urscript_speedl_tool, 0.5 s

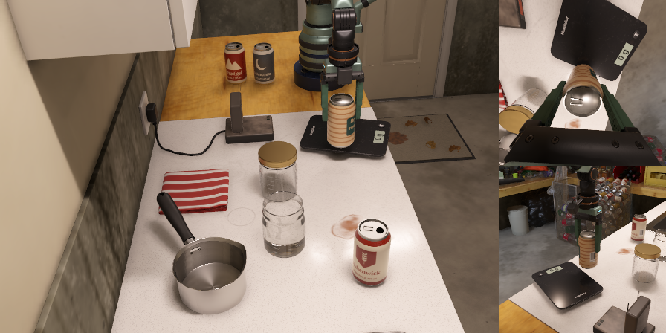R 173 668 1139, 0 100 -2, 100 0 2, 66. Camera 1707, -4 58 82, 100 7 0

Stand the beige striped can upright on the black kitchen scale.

speedl(in_tool([0.162, 0.015, 0.012, 0.00, 0.00, 0.00]), a=5)
rq_move(77)
